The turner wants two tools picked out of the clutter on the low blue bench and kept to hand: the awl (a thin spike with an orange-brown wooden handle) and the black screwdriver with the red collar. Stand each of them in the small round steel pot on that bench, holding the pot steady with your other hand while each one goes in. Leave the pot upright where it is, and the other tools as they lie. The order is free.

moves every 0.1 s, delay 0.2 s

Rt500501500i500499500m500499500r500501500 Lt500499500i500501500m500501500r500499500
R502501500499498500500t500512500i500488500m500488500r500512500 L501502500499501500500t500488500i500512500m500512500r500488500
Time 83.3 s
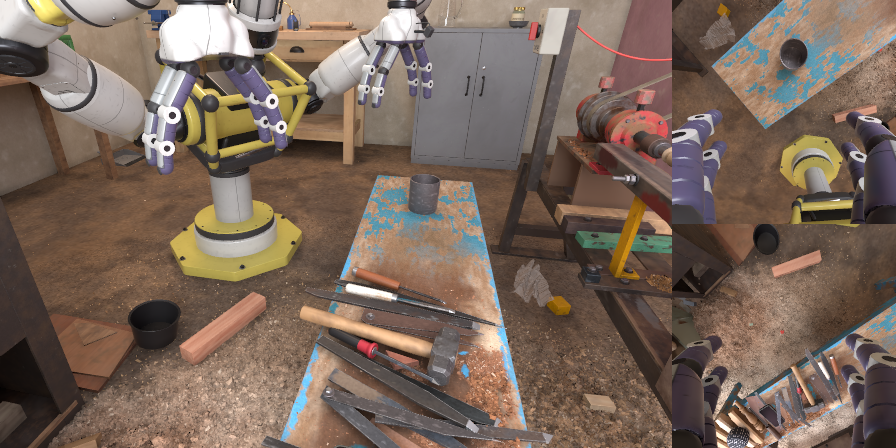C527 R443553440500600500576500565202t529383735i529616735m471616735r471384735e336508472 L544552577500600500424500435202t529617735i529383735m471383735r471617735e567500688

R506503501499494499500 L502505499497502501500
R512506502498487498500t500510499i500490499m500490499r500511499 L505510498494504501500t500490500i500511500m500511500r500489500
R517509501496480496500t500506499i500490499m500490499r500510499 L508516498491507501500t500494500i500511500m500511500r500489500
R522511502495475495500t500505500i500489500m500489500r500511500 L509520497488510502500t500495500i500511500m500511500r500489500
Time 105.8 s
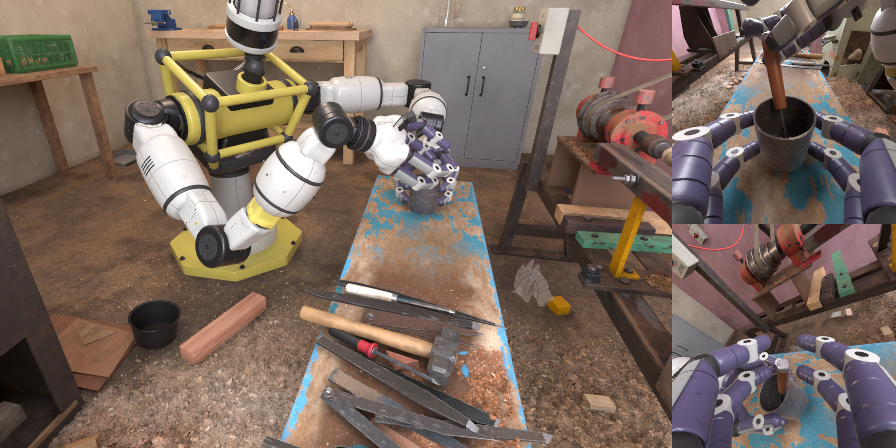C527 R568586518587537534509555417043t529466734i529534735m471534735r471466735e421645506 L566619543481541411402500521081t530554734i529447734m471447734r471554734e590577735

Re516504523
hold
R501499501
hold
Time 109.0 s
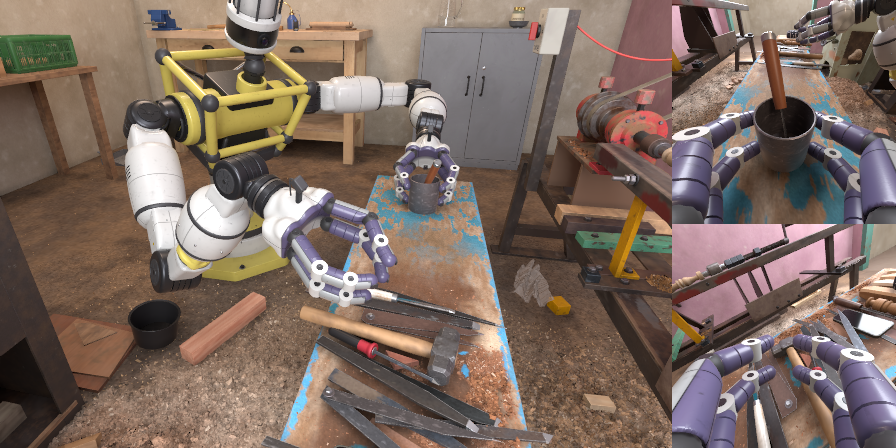C527 R511602396574535443434528431030t529472734i529527735m471527734r471473735e382658491 L566619543481541411402500521081t530554734i529447734m471447734r471554734e590577736

R495503490e492501497
R499503497499502500500e497501500
hold
hold
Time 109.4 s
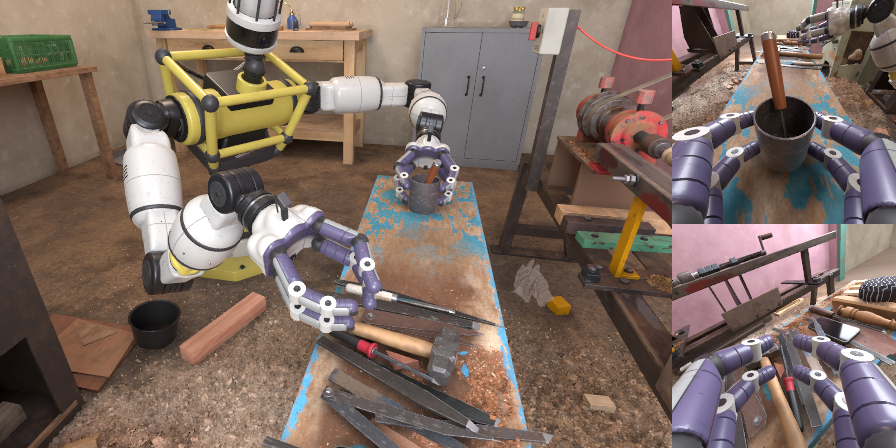C527 R506604387570533437429526435030t529472734i529527735m471527734r471473735e379658490 L566619543481541411402500521081t530554734i529447734m471447734r471554734e590577736

R503502499t500504500i500495500m500496500r500505500
R506504497e499498497
R510507493t500504500i500495500m500495500r500505500e497495494
R513510490t500504500i500495500m500496500r500505500e496494493
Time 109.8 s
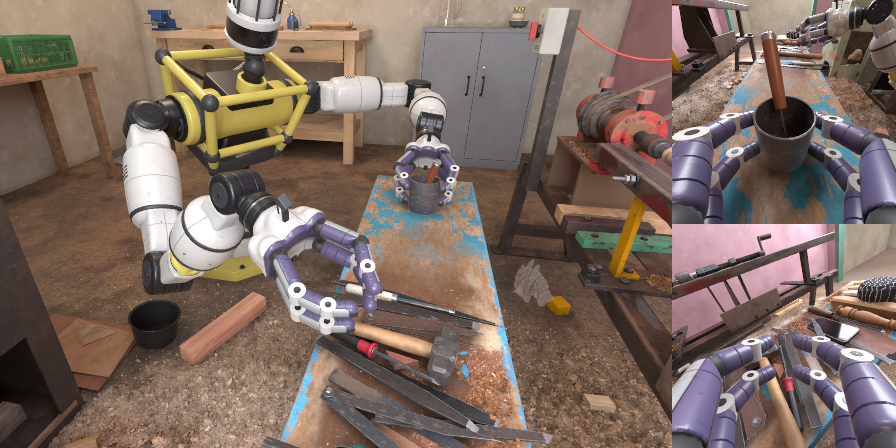C527 R507605387569533436428526435028t529473734i529526735m471527734r471473735e379659490 L566619543481541411402500521081t530554734i529447734m471447734r471554734e590577735

R515512490500500500500t500504500i500495500m500496500r500505500e497493492
R515512490t500504500i500495500m500495500r500505500e497493492
R514512490t500504500i500495500m500495500r500505500e496493493
R511512492t500504500i500495500m500495500r500505500e495494495
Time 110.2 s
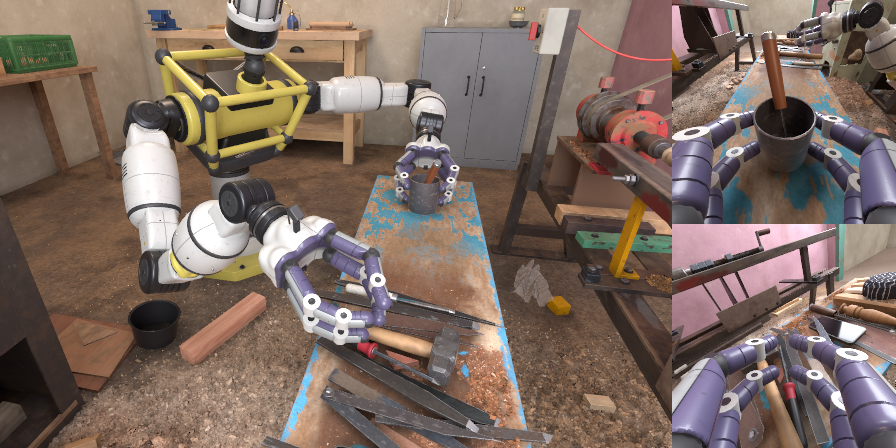C527 R512609383569533436428526436015t529479734i529520735m471521734r471480735e378656487 L566619543481541411402500521081t530554734i529447734m471447734r471554734e590577735

R508513495t500504500i500495500m500495500r500505500e494498497
R504513498t500504500i500495500m500495500r500505500e493501498
R501512500500500500500t500504500i500495500m500495500r500505500e493503499
R499508501t500504500m500495500e493503500
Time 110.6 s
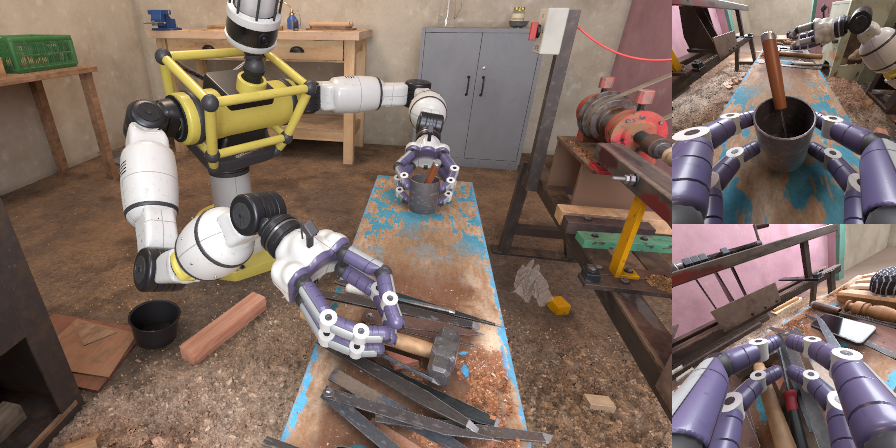C527 R517614379569533435428526436004t529484734i529514735m471515734r471486735e377653485 L566619543481541411402500521081t530554734i529447734m471447734r471554734e590577735

R495504504t500504501
R490502507t500502499i500495498m500496498r500505498
R487501510t500503498i500494497m500494497r500507497
R486501511t500503498
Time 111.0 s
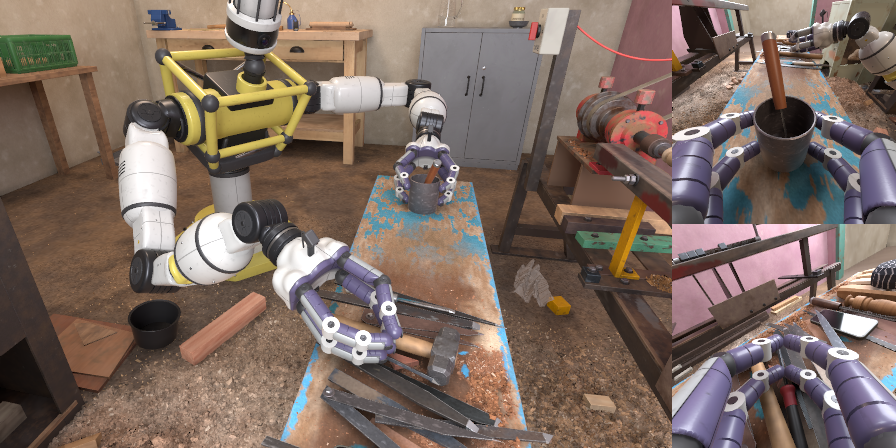C527 R516618380569533435427526436000t529488735i529511735m471511735r471489736e373656485 L566619543481541411402500521081t530554734i529447734m471447734r471554734e590577736

R485501512t500504499m500494498
R485500511i500495498
R485500512
R485501512t500503499r500505498
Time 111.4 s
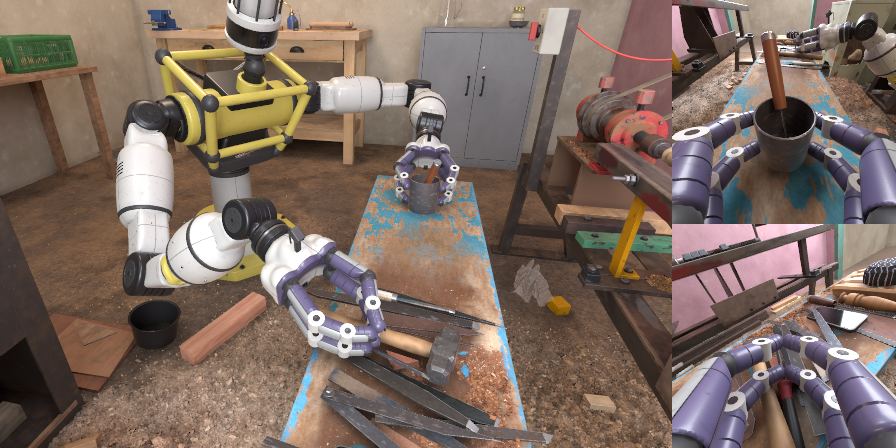C527 R510618385569533435427526436000t529488735i529510735m471511735r471490735e366659486 L566619543481541411402500521081t530554734i529447734m471447734r471554734e590577736

R485501511i500495498m500495498e488508505
R485500510
R487499509t500502499
R490496507
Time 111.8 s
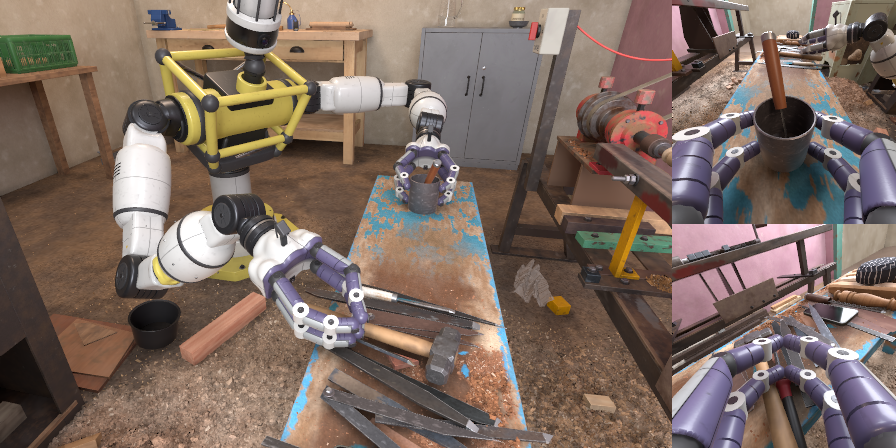C527 R503618390569533435428526436000t529488735i529510735m471511735r471489735e361662488 L566619543481541411402500521081t530554734i529447734m471447734r471554734e590577736

R493490505501500499500i500496498
R491484504502500498500m500496498r500504498
R482484505505500495500t500497499i500502499m500502499r500498499
R472486509508500492500t500489500i500512500m500512500r500488500e485508505
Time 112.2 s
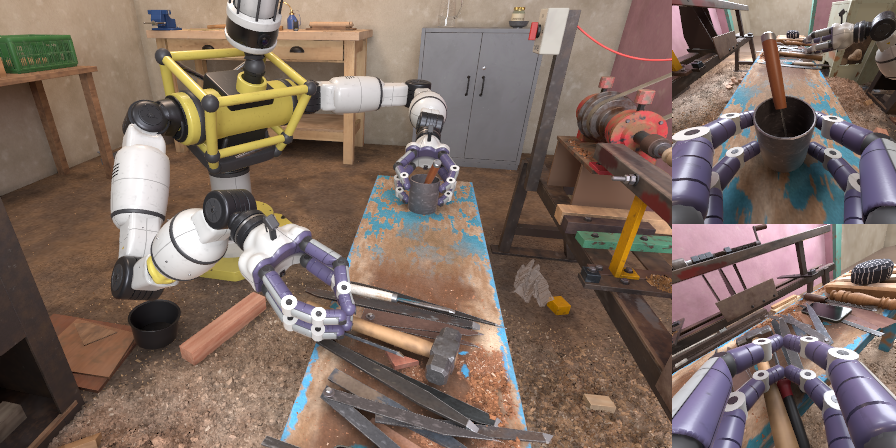C527 R499616393569532435428527436000t529488735i529510735m471511735r471489735e358663488 L566619543481541411402500521081t530554734i529447734m471447734r471554734e590577736

R463495511512500488500t500484500i500518500m500518500r500482500e479517514
R458502511516500484500t500487500i500516500r500484500e475523521
R458509508518500482500i500509500r500491500e475526526
R462513506518500482500t500498500r500497500
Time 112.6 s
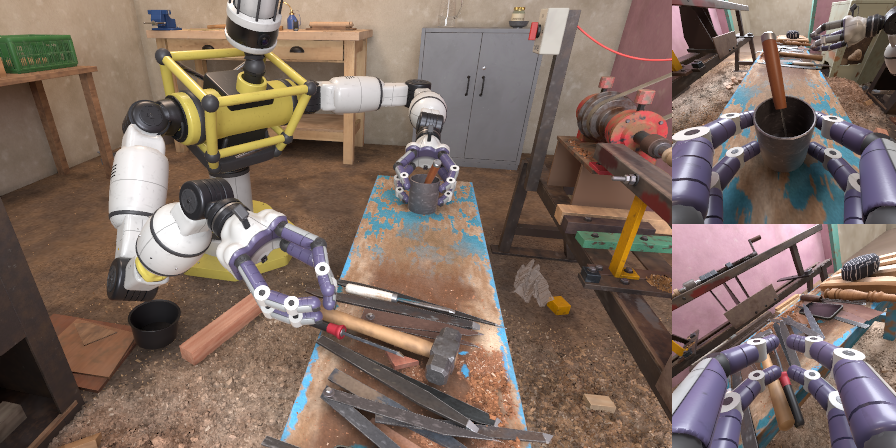C527 R488611397573531439432542440017t529477735i529520734m471521734r471479735e352666490 L566619543481541411402500521081t530554734i529447734m471447734r471554734e590577736

R471512504514501486500
R483507503509501492500
R492504502505500496500m500499500
Rt500501500i500499500r500501500
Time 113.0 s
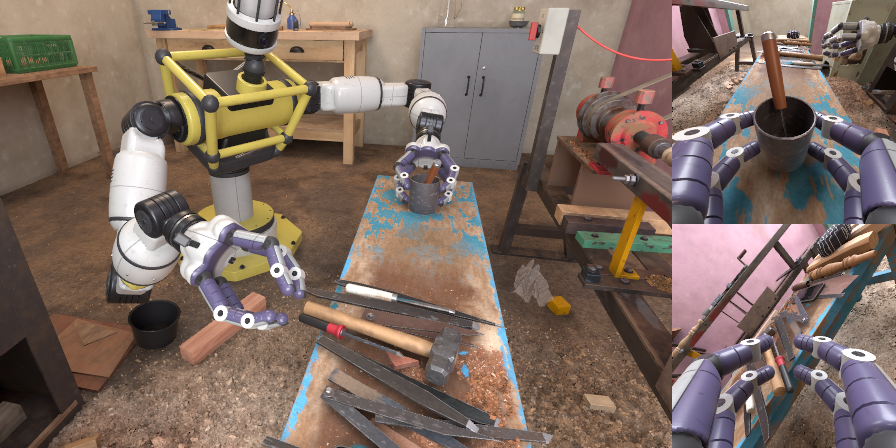C527 R471614401581526447447573455033t529471734i529529734m471529735r471471735e342677502 L566619543481541411402500521081t530554734i529447734m471447734r471554734e590577736

hold
hold
R501503498503500498500
R502507495507499495500
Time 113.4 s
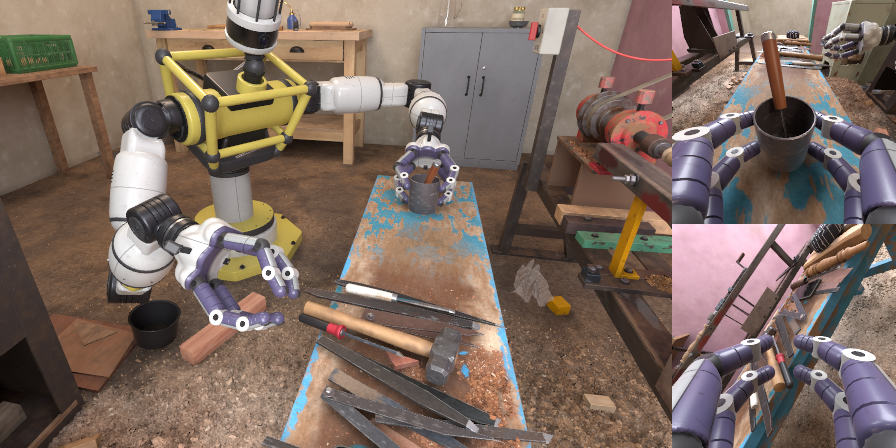C527 R470615401581525448449575457031t529472734i529528734m471529734r471471735e342677503 L566619543481541411402500521081t530554734i529447734m471447734r471554734e590577736

R504514491513497491500
R505518489519495488500e513504506
R507522488522494486500e517504506
R508520488521495485500e517504506
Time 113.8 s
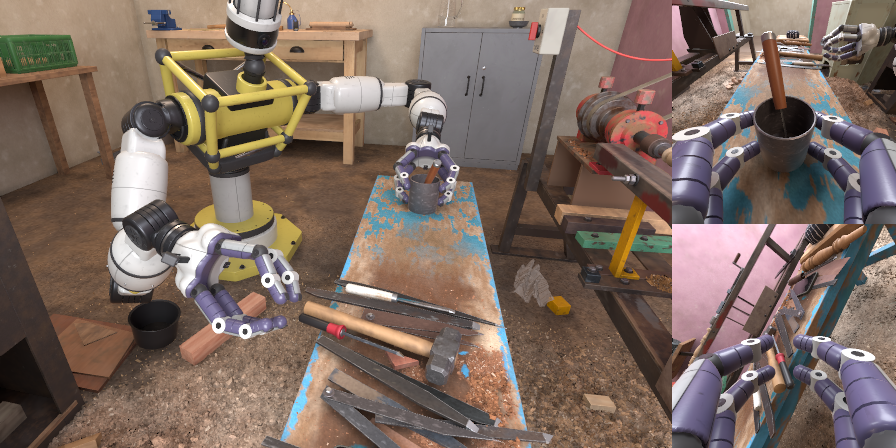C527 R471619398585525454458585468031t529472734i529528734m471529734r471472735e346678504 L566619543481541411402500521081t530554734i529447734m471447734r471554734e590577735

R509521491517496488500e516505507
R510517496512498492500
R512512503506500496500
R513507508502501499500
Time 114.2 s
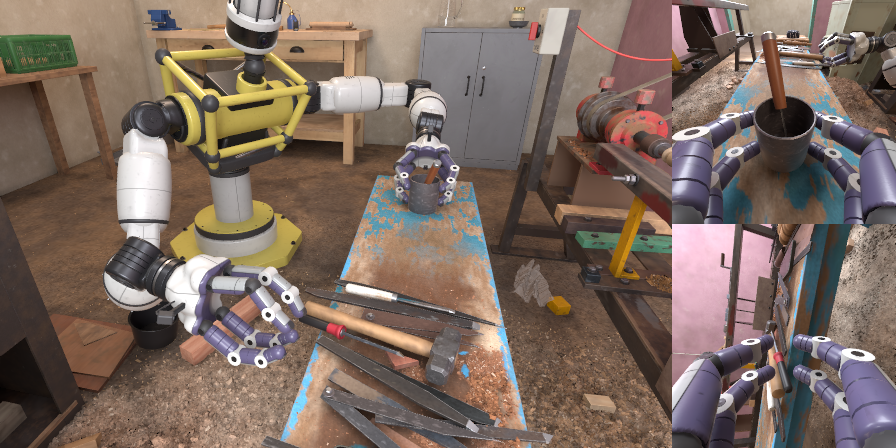C527 R475628395593519468478597492031t529472734i529528734m471529734r471472735e352680507 L566619543481541411402500521081t530554734i529447734m471447734r471554734e591577735

R512503511
R510500510
R507499507
R505499505
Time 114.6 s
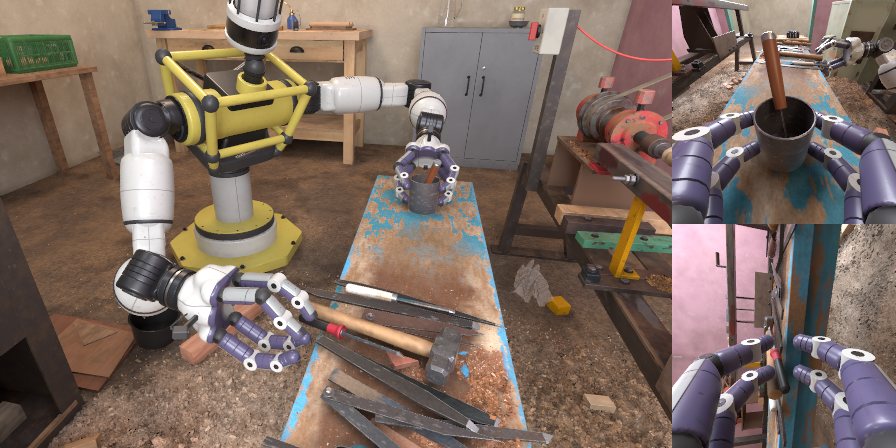C527 R480631398593518469480598496031t529472734i529528734m471529734r471472735e354682509 L566619543481541411402500521081t530554734i529447734m471447734r471554734e590577735

hold
R501499501
hold
Rt500504500i500496500m500495500r500505500
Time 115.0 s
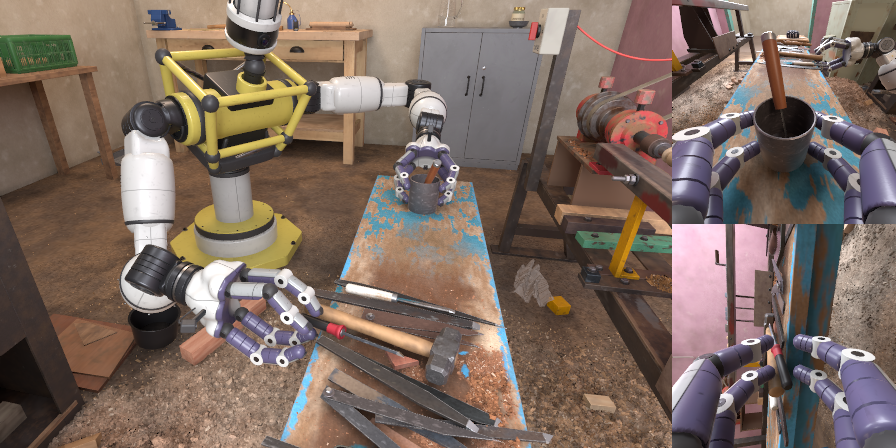C527 R482630400593518468480598496031t529472734i529528734m471529734r471472735e355682510 L566619543481541411402500521081t530554734i529447734m471447734r471554734e590577735

hold
Rt500504500i500496500m500495500r500505500
Rt500504500i500496500m500495500r500505500
Rt500504500i500496500m500495500r500505500
Rt500504500i500496500m500495500r500505500
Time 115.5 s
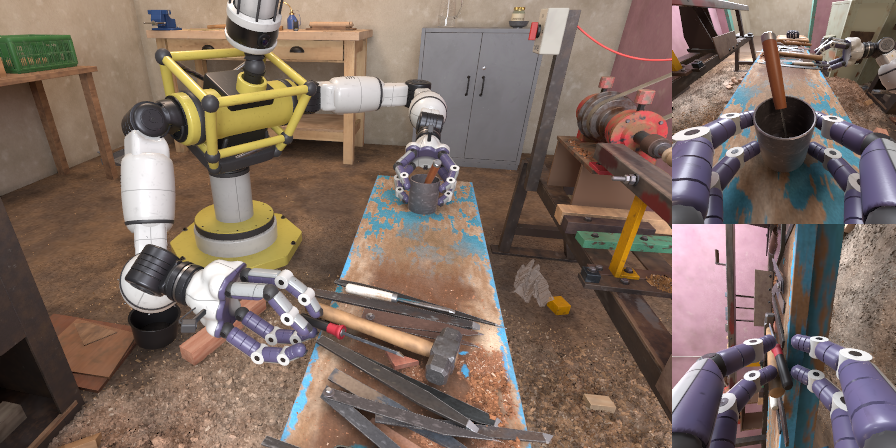C527 R482630400593518469480598496023t529476734i529524734m471524735r471476735e355682510 L566619543481541411402500521081t530554734i529447734m471447734r471554734e590577735

Rt500504501i500496501m500499500r500500499
Rt500504500i500496500r500500499
Rt500505500i500495500m500500499
Rt500505500i500494500
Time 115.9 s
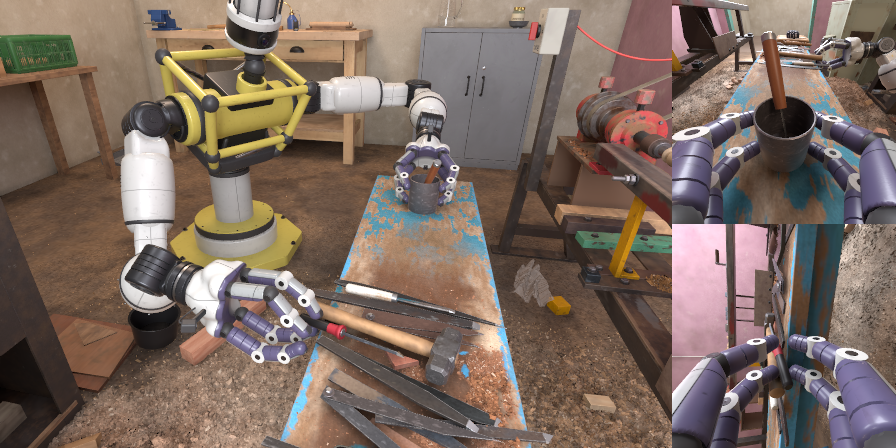C527 R482630400593518469480598496012t529482735i529519735m471521735r471478735e355682510 L566619543481541411402500521081t530554734i529447734m471447734r471554734e590577736

Rt500505500i500495500
Rt500505500i500495500
Rt500502499i500497499m500497499r500504499
Rt500507496i500488494m500487495r500514495
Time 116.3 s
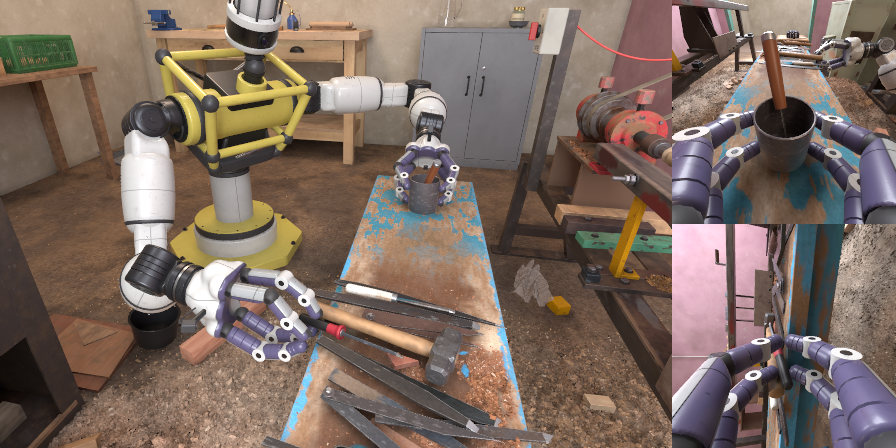C527 R482630400593518469480598496000t529487735i529513735m471521734r471478735e355682510 L566619543481541411402500521081t530554734i529447734m471447734r471554734e590577736

Rt500509495i500484493m500483494r500517494
Rt500503498i500494497m500493497r500507497
Rt500499500i500499499m500498499r500503499
Rr500503499
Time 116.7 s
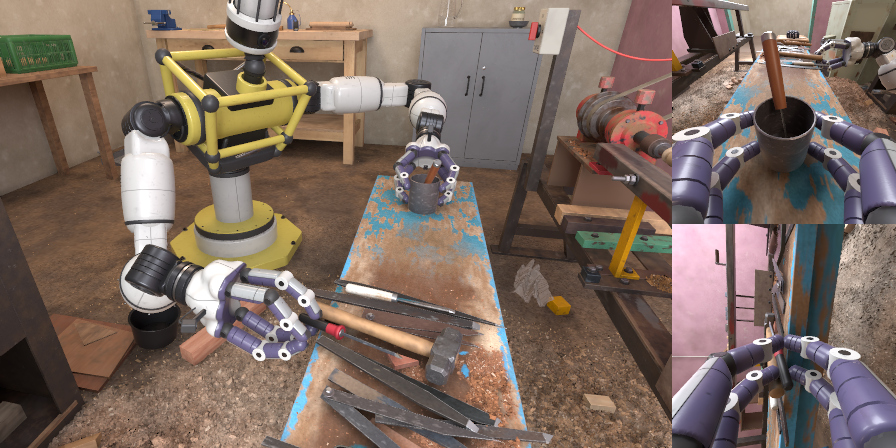C527 R482630400593518469480598496000t529490733i529510734m471519734r471480734e355682510 L566619543481541411402500521081t530554734i529447734m471447734r471554734e590577736

Ri500499499r500503499
hold
hold
Rt500502500
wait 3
R499497499502500499500
R499493499504500497500
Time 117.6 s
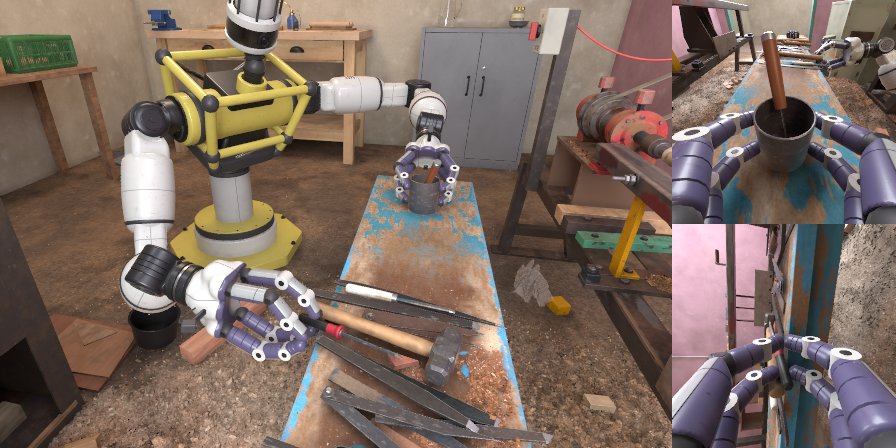C527 R482630400593518469480598496000t529489734i529512734m471520734r471479734e355682510 L566619543481541411402500521081t530554734i529447734m471447734r471554734e590577736

R499485499506501496500e510497499
R498477499506501496500e513495496
R498464499505501497500e512490488
R498457499504501498500e510486482
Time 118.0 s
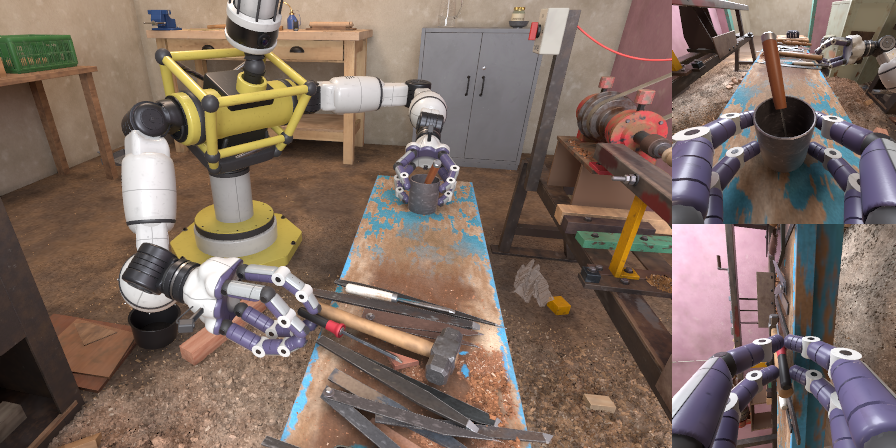C527 R482625400594515469485599503000t529489734i529512734m471520734r471479734e357682510 L566619543481541411402500521081t530554734i529447734m471447734r471554734e590577735

R499451502e509482478
R500451506501500500500e509481478
R502456516501501502500e509484483
R504461528501501503500e510488488
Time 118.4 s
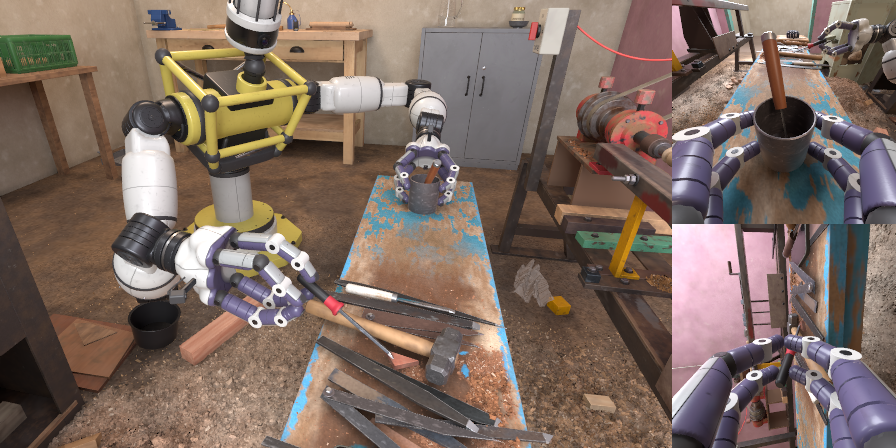C527 R481604400594515469487599508000t529489734i529512734m471520734r471479734e363674501 L566619543481541411402500521081t530554734i529447734m471447734r471554734e590577735

R507467541502502503500e511493494
R509473550503502504500e513495497
R511476556503501505500e517493497
R512477558504501505500e520490495
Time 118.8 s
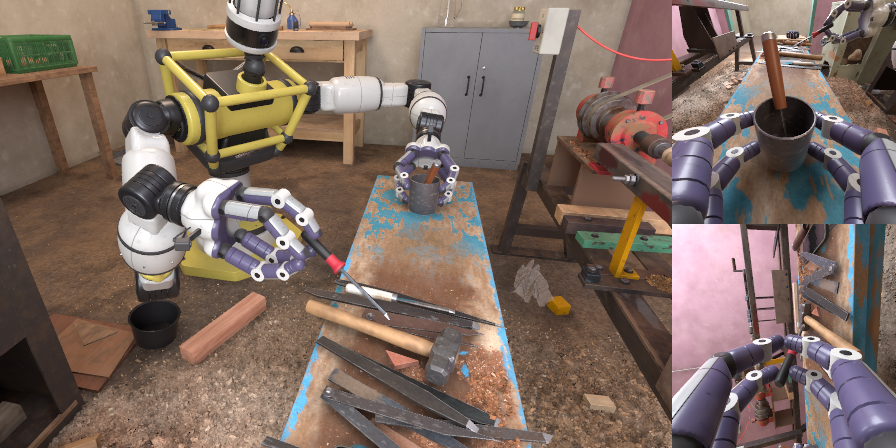C527 R483590416592521466482598512000t529489734i529512734m471520734r471479734e368670498 L566619543481541411402500521081t530554734i529447734m471447734r471554734e590577735

R513477558504501505500e523486493
R513478559504500506500e528482491
R514477559504500506500e524475484
R515478559505500506500e504463466
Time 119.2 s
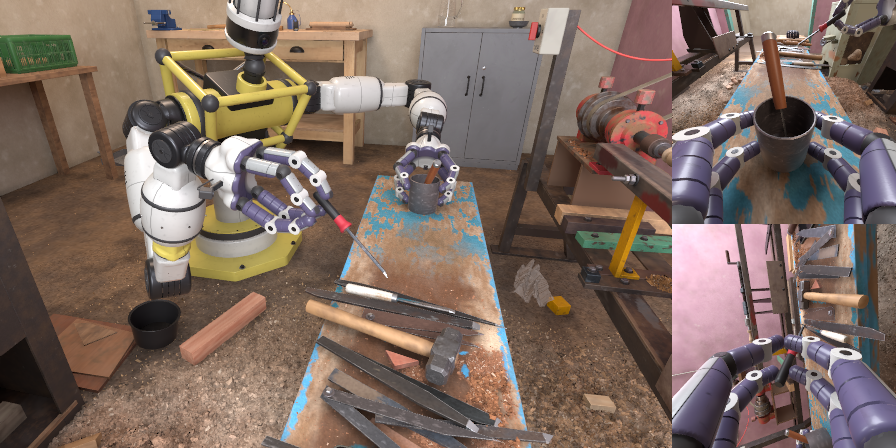C527 R488580441588529463476595518000t529489734i529512734m471521734r471479734e378665496 L566619543481541411402500521081t530554734i529447734m471447734r471554734e590577735

R515478557505501506500e488450451
R515480556505500506500e489440449
R516481557505499507500e514443465
R517482555506499507500 L500500500
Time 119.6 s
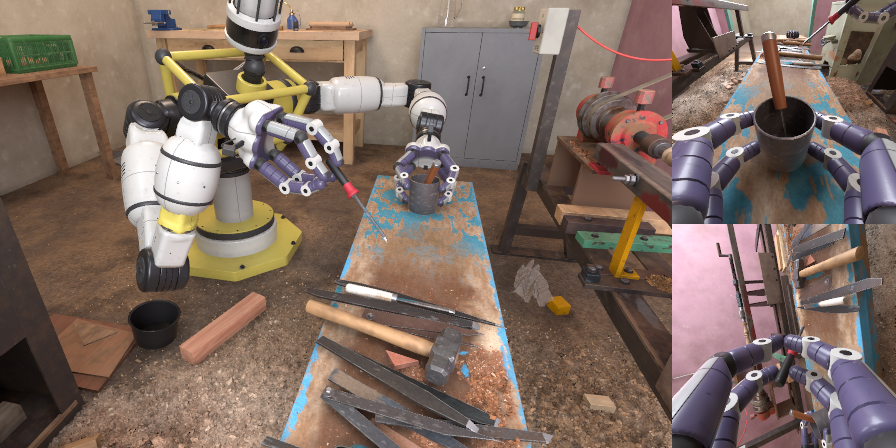C527 R493572463584537461471592524000t529489734i529512734m471521734r471479734e378653485 L566619543481541411402500521081t530554734i529447734m471447734r471554734e590577735

R520481558507499507500
R520482557506500507500e558453503
R520483554506501506500e537440491
R518485547505501506500e514429480
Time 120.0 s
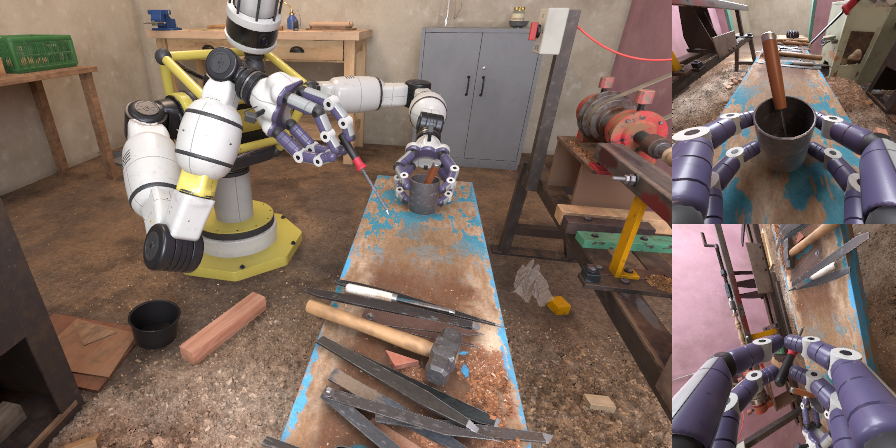C527 R499565487579547462464588532000t529489734i529512734m471521734r471479734e393631476 L566619543481541411402500521081t530554734i529447734m471447734r471554734e590577735

R517486542505500506500e507427481
R520486543506500505500e510427488
R521488543507500505500e515432497
R524488547508500506500e521433506
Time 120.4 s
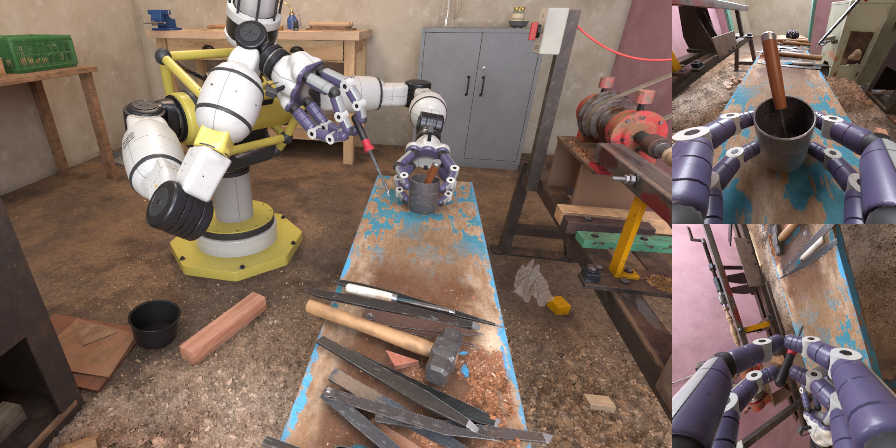C527 R508558509573556460459582540000t529489734i529512734m471521734r471479734e406594470 L566619543481541411402500521081t530554734i529447734m471447734r471554734e590577735

R528487551508501506500e529436516
R533489552508502506500e535442526
R536492550508502506500e535452530
R539494547508502505500e527448530
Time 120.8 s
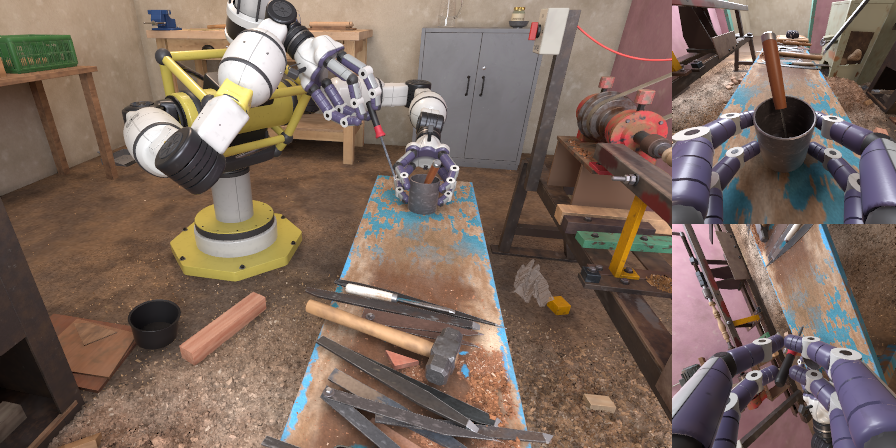C527 R517554528566564461455575548000t529489734i529512734m471521734r471479734e415572474 L566619543481541411402500521081t530554734i529447734m471447734r471554734e591577735

R540497543508503505500e517444527
R538499535507503503500e509446524
R532500526505501501500e504458519
R523502517504500500500e499472511
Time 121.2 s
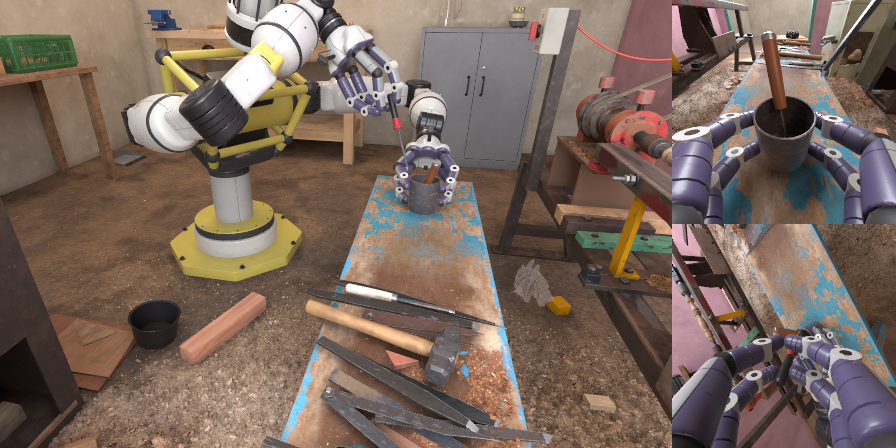C527 R533553547556574463453565559000t529489734i529512734m471521734r471479734e427547488 L566619543481541411402500521081t530554734i529447734m471447734r471554734e590577735

R514501510504499499500e497483505
R507499505e495492499
Re496500496
hold
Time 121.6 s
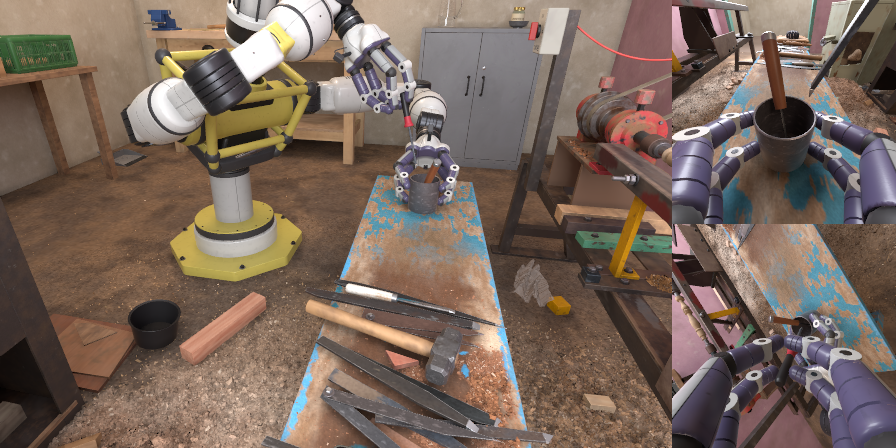C527 R541553553553577464453562563000t529489734i529512734m471521734r471479734e429532496 L566619543481541411402500521081t530554734i529447734m471447734r471554734e590577735

hold
hold
hold
hold
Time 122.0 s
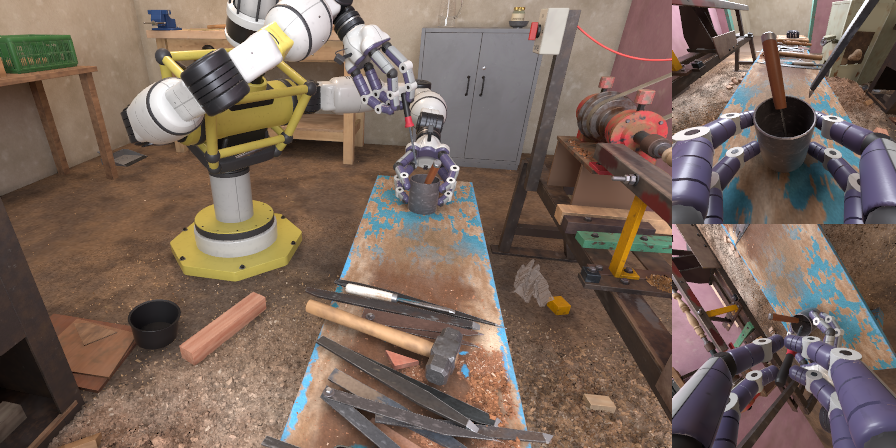C527 R542553553555576466453562563000t529489734i529512734m471521734r471479734e428532495 L566619543481541411402500521081t530554734i529447734m471447734r471554734e590577735

R500499501
hold
hold
hold
